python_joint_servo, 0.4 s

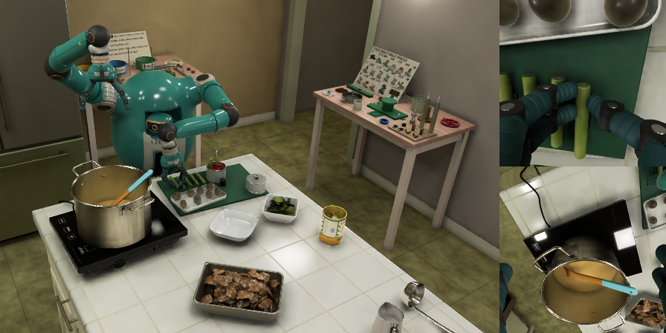R joints 141 72 -92 71 117 -115 -49, 442 -310 422, 11 -3 -99, 18 98 0, 126, tips 0 -75 146, 12 74 147, -12 74 147. L joints 98 20 -72 82 -92 98 -7, 426 -54 40, 1 14 -99, 2 -99 -14, 6, tips 0 12 144, 12 -12 146, -12 -12 146. Torso joints 479. Base. Camera 2062 -615 1115, -76 42 -50, 45 89 6
right.servo_j([2.465, 1.256, -1.614, 1.234, 2.046, -2.016, -0.849])
right.gripper.move(0.126)
right.move_thumb(0.000, -0.075, 0.146)
right.move_index(0.012, 0.074, 0.147)
right.move_middle(-0.012, 0.074, 0.147)
left.servo_j([1.713, 0.341, -1.264, 1.433, -1.609, 1.714, -0.121])
left.gripper.move(0.006)
left.move_thumb(0.000, 0.012, 0.144)
left.move_index(0.012, -0.012, 0.146)
left.move_middle(-0.012, -0.012, 0.146)
torso.move(0.479)
base.move(0.000, 0.000, 0.000)

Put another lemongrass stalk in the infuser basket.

right.servo_j([2.464, 1.256, -1.614, 1.234, 2.047, -2.015, -0.849])
left.servo_j([1.723, 0.516, -1.208, 1.728, -1.683, 1.646, -0.107])
left.gripper.move(0.000)
left.move_thumb(0.000, 0.000, 0.139)
left.move_index(0.012, -0.003, 0.143)
left.move_middle(-0.012, -0.003, 0.142)
